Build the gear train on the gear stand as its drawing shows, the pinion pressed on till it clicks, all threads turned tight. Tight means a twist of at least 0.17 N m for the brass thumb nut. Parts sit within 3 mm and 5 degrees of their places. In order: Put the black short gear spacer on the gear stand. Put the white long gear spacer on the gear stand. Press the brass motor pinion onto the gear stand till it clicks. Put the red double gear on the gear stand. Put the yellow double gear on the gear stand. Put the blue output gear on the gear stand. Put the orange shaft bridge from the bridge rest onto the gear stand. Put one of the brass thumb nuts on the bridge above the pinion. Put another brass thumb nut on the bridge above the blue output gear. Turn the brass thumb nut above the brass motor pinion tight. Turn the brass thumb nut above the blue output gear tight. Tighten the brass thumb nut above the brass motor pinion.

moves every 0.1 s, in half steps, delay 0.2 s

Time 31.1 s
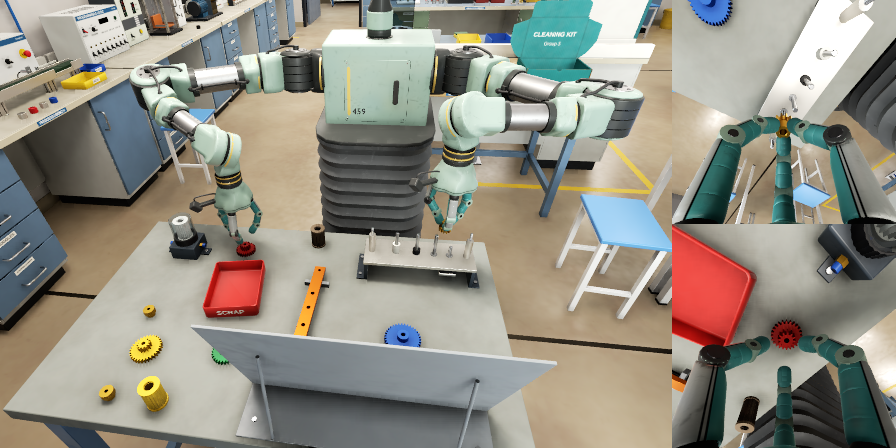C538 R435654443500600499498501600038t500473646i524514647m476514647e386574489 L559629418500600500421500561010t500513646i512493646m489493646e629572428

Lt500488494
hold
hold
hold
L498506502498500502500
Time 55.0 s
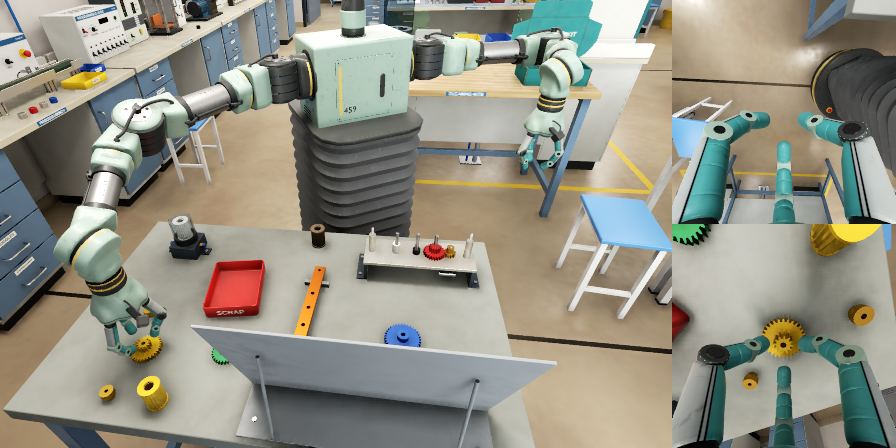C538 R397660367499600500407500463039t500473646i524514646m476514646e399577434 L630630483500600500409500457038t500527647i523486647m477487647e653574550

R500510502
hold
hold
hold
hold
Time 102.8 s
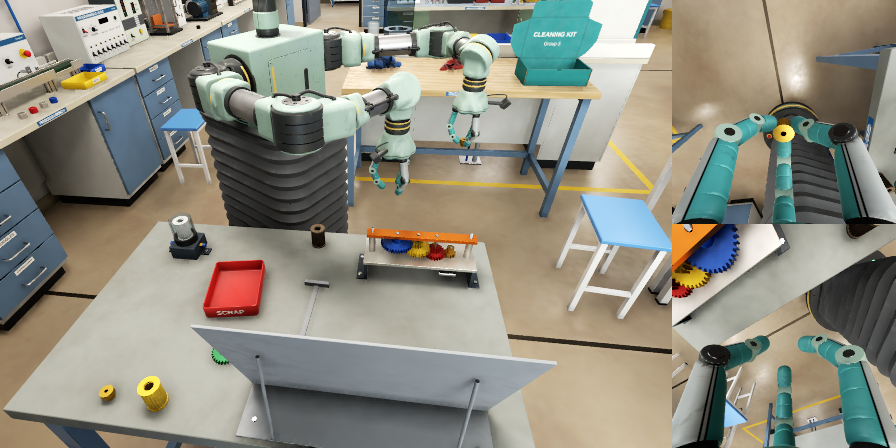C538 R534632463500600499463501593039t500472647i523513647m477514647e480570417 L591626512501600499522499403019t500517646i516491646m485491646e580574582

R460500469502494500500 Li483508490
R436500449502492500500
R421502437502490500500
R407502427500488500500
R402504422500486500500
R400504421500486500500
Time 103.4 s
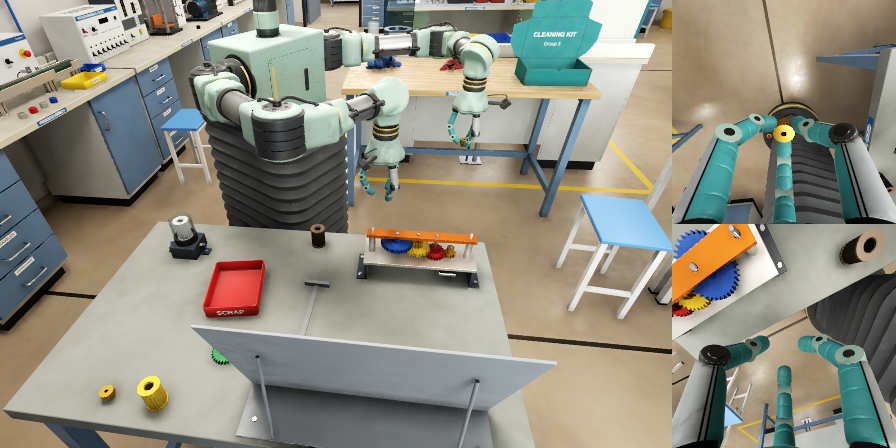C538 R524633455500600500459500591039t500472647i523513647m477514647e470570409 L591626512500600499522499402019t500517646i515491646m485491646e580574582

R398506419500486502500
R398504419498486502500
R398504419498486500500
R400504419500486500500
R400506419500486500500
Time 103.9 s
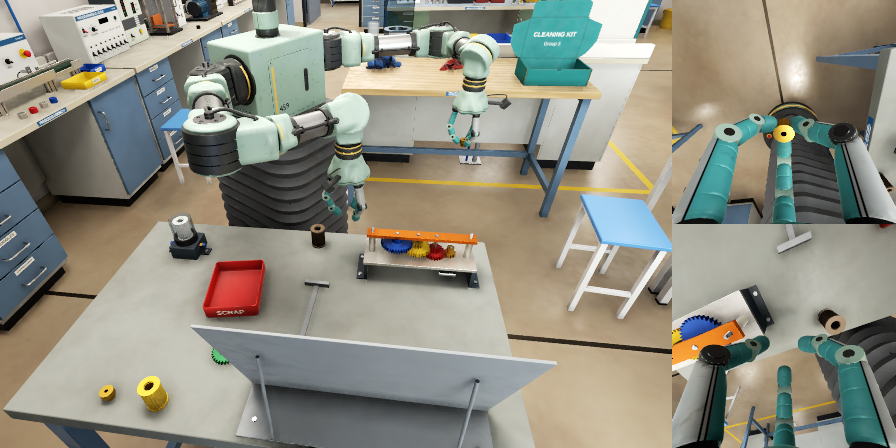C538 R502634436500600500449500586039t500472647i523513647m477514647e443570398 L591626512501600499522499403019t500517646i515491646m485491646e580574582

R398506421500486502500
R398506421498486500500
R400506421500486500500
R400506421500486500500
R400506421500486500500
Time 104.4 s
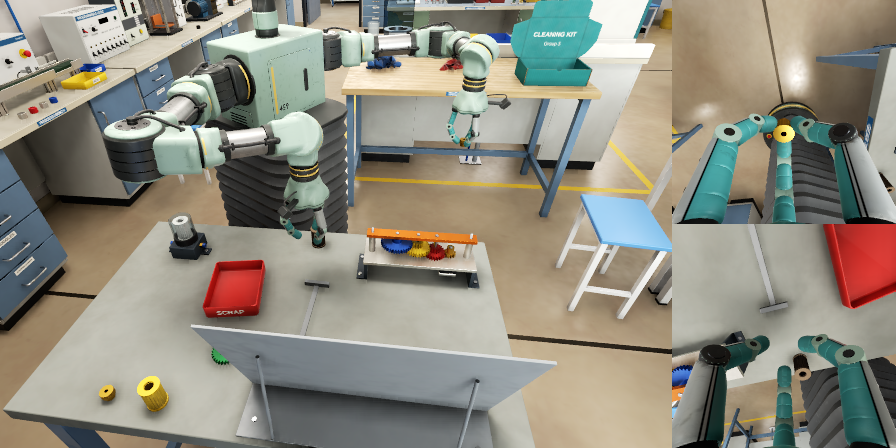C538 R480636418500600500440500580039t500472647i523513647m477514647e413570396 L591626512501600499522499403019t500517646i515491646m485491646e580574582

R400506421498486500500
R400508419498484500500
R400508421498484502500
R400508421498486502500
R402510420498486500500
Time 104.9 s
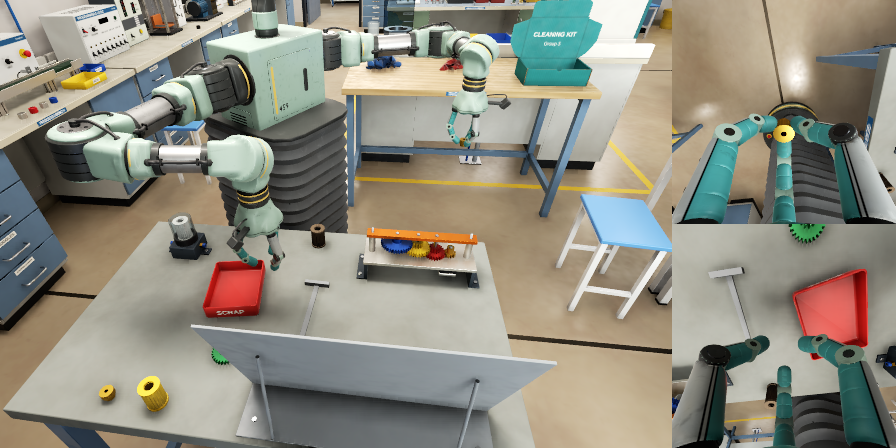C538 R457638399501600500431500572039t500472647i523513647m477514647e386573402 L591626512501600500522499403019t500517646i515491646m485491646e580574582

R402510420498486500500 Li484508491
R400510421500486500500
R400510423500486500500
R400512423498486500500
R402512422498484500500
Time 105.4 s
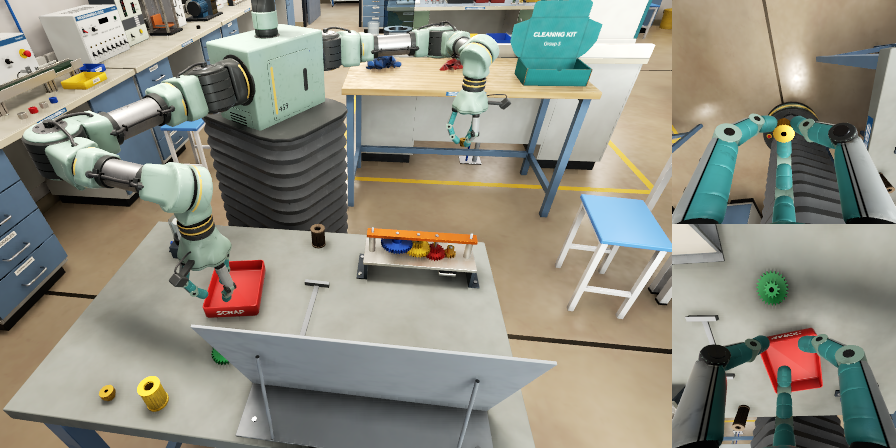C538 R435641380501600500423500564039t500472647i523513647m477514647e371576410 L591626512501600500522499403019t500517646i515491646m485491646e580574582

R402514422498484502500
R402516422498486502500
R402518422498486500500
R402520422498486500500
R405522424498486500500
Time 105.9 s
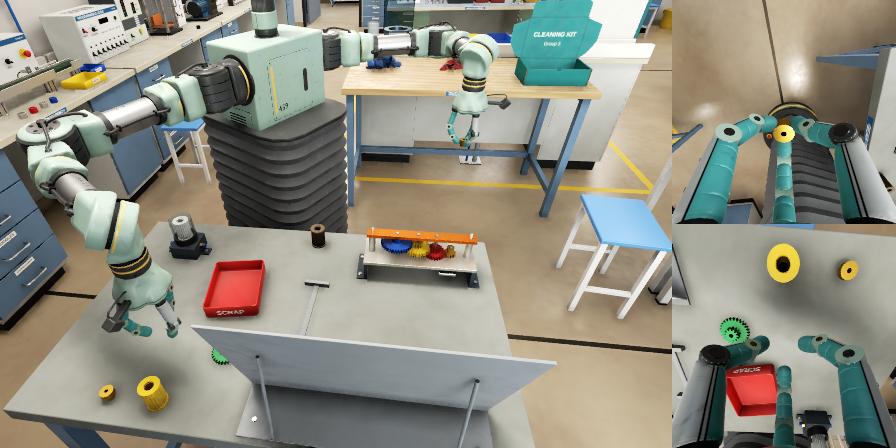C538 R413645361500600501416500555039t500472647i523513647m477514647e366577414 L591626512501600500522499403019t500517646i515491646m485491646e580574582

R417526434498486500500
R431528447498488500500
R455526466
R472522481498496502500
R489512494
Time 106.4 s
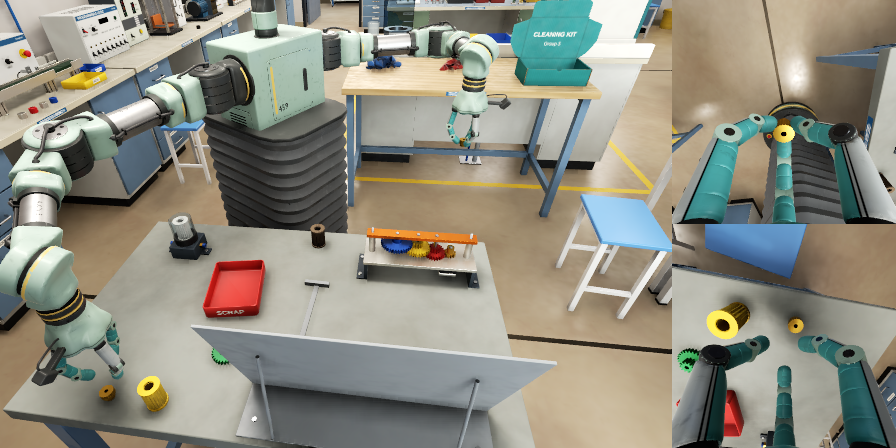C538 R393651345501600501411500546039t500472647i523513647m477514647e371577410 L591626512501600500522499402019t500517646i515491646m485491646e580574582

hold
hold
hold
hold
hold
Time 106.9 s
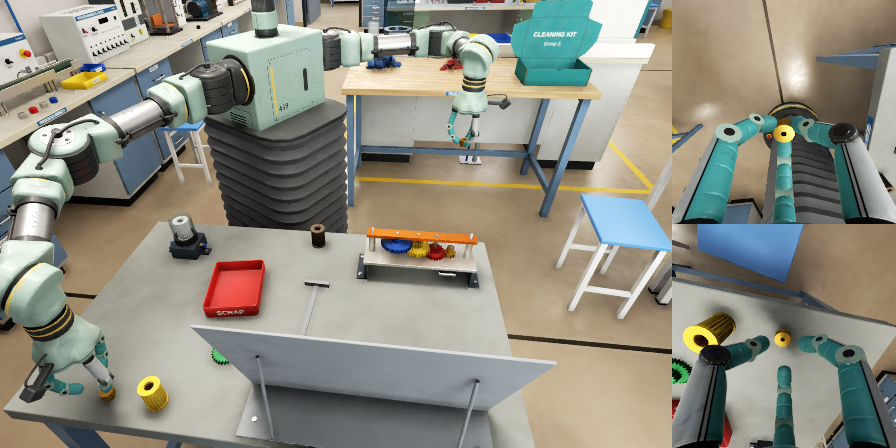C538 R389655342500600500410500544039t500472647i523513647m477514647e373578408 L591626512501600500522499402019t500517646i515491646m485491646e580574582

R503496504
R503496506
hold
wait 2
R501506504
R501516504
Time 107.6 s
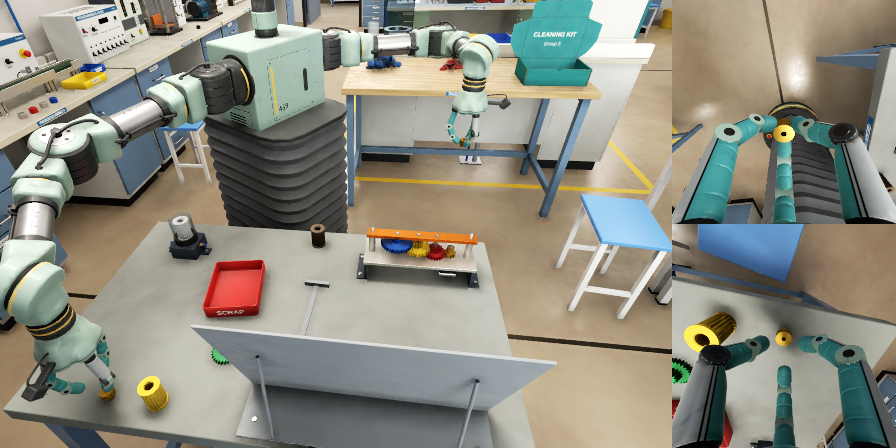C538 R390655342500600500410500544039t500472647i523513647m477514647e373578409 L591626512501600500522499403019t500517646i515491646m485491646e580574582

R501528504
R499534504498500498500
R501538504
R501536504 Li485509491m516509491
R501526504
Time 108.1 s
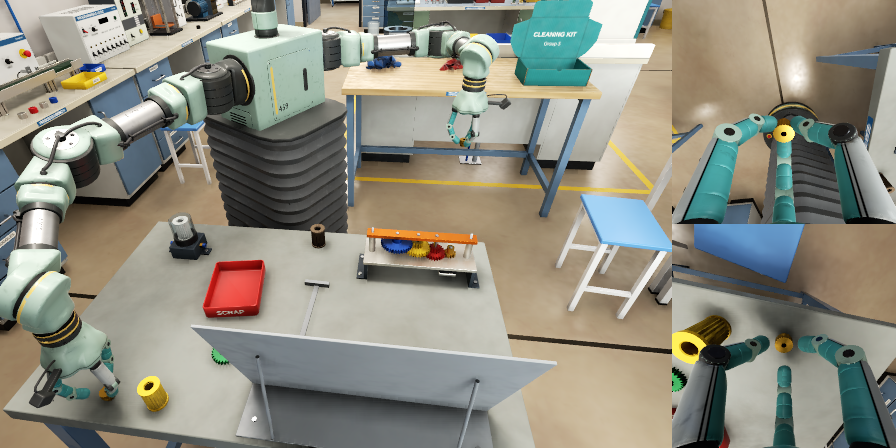C538 R390660342500600500410500544039t500472647i523513647m477514647e374579408 L591626512501600500522499402019t500517646i515491646m485491646e580574582

R499516504
R498506502
hold
R500498502
hold
